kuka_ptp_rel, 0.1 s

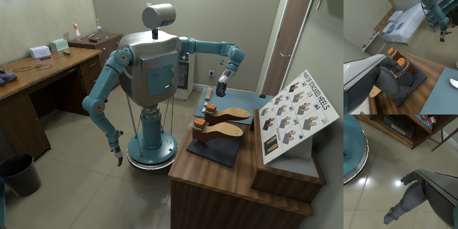R joints 31 50 -117 77 -15 -32 113, 108 -384 426, -49 -14 -86, 86 4 -50, 96, tips 15 -12 123, 21 106 124, 4 106 125. L joints 97 50 -79 98 106 -65 -31, 529 164 944, 0 -1 -100, -26 97 -1, 37, tips 15 -18 124, 24 -70 125, 6 -70 125. Torso joints 221. Base. Camera 1152 -711 1476, -65 52 -55, 62 78 1

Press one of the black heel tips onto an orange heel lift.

L: PTP_REL {A1 0.57, A2 -4.51, A3 -0.32, A4 -3.01, A5 -2.22, A6 0.71, A7 3.30}
L: GRIP(21.7)
